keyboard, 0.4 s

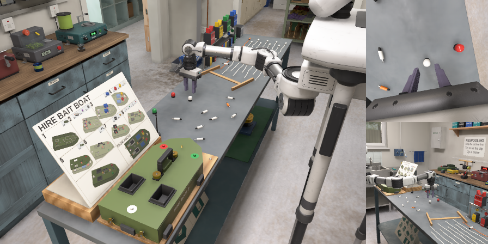R 24 724 1418, 1 100 0, -78 1 62, 38. Base. Camera 790, -1 55 84, 100 2 0

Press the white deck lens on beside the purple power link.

> f39 s1
